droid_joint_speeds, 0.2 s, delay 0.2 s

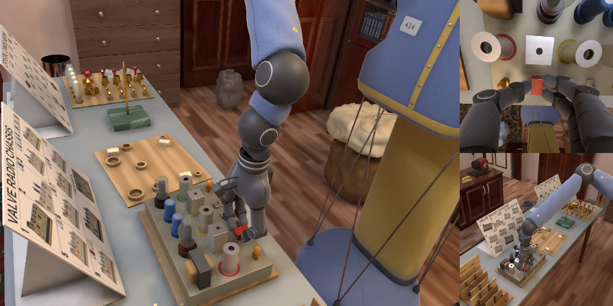R joints 107 -3 -127 87 -56 20 -91, 765 149 81, -1 -4 -100, 1 -100 4, 16, tips 0 -19 176, 15 20 178, -15 19 178. Torso joints 716. Base. Camera 1089 616 651, -42 -72 -55, -89 46 8

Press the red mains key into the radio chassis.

[0.00, 0.00, 0.00, -0.01, 0.00, 0.00, 0.00, 0.84, 0.000, -0.021, -0.003, 0.000, 0.012, 0.002, 0.000, 0.016, -0.002, 0.000, 0.000, 0.000, 0.00]
